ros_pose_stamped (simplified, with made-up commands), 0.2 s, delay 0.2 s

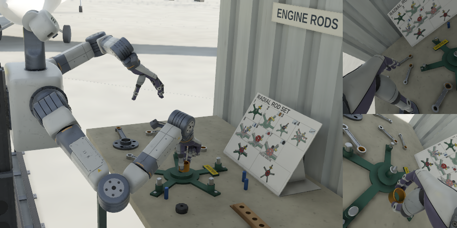R 516 -282 98, 0 0 -100, 67 74 0, 31, tips 15 23 124, 24 69 125, 7 70 125, -10 40 59, -21 40 54. L 484 24 269, 0 0 -100, -100 0 0, 96, tips 15 12 123, 21 -106 124, 4 -106 125, -13 -107 122, -28 -104 102. Base. Camera -128 -1655 796, 37 87 -32, 92 -38 3
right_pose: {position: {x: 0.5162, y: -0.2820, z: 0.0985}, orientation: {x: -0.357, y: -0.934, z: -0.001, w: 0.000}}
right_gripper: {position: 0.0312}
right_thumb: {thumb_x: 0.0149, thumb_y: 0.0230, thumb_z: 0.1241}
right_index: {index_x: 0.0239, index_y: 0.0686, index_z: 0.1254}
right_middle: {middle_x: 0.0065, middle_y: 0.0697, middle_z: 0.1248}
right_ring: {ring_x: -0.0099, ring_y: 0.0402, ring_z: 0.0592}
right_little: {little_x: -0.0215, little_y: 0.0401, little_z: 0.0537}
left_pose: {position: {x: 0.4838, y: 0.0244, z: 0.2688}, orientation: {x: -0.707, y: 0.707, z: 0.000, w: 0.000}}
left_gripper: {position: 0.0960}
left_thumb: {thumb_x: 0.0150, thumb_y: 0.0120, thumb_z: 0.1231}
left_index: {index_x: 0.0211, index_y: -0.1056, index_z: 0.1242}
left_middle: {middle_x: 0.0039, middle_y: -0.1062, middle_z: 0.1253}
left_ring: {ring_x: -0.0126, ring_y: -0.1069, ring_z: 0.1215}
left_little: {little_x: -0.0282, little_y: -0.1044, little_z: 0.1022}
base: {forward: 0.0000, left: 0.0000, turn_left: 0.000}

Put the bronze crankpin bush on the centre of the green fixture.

right_pose: {position: {x: 0.5481, y: -0.1952, z: 0.1177}, orientation: {x: -0.357, y: -0.934, z: -0.003, w: 0.000}}
right_gripper: {position: 0.0162}
right_thumb: {thumb_x: 0.0178, thumb_y: 0.0448, thumb_z: 0.1182}
right_index: {index_x: 0.0222, index_y: 0.0555, index_z: 0.1223}
right_middle: {middle_x: 0.0063, middle_y: 0.0597, middle_z: 0.1217}
right_ring: {ring_x: -0.0099, ring_y: 0.0419, ring_z: 0.0564}
right_little: {little_x: -0.0217, little_y: 0.0420, little_z: 0.0504}
left_pose: {position: {x: 0.4837, y: 0.0244, z: 0.2689}, orientation: {x: -0.707, y: 0.707, z: 0.000, w: 0.000}}
